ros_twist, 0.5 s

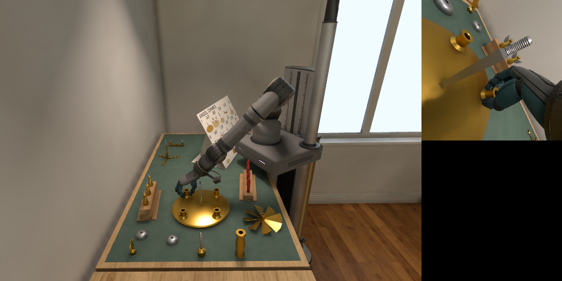R 517 59 827, 2 -20 -98, 96 -27 8, 18, tips 9 22 104, 19 51 104, 5 54 104. Base. Camera 831 808 1414, -46 -79 -40, -86 50 -1

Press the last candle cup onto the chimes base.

twist: {linear: {x: 0.004, y: 0.002, z: 0.022}, angular: {x: 0.00, y: -0.02, z: 0.00}}
gripper: {position: 0.002}
thumb: {thumb_x: 0.000, thumb_y: 0.000, thumb_z: 0.000}
index: {index_x: 0.000, index_y: 0.000, index_z: 0.000}
middle: {middle_x: 0.000, middle_y: 0.000, middle_z: 0.000}
cmd_vel: {linear: {x: 0.000, y: 0.000}, angular: {z: 0.000}}
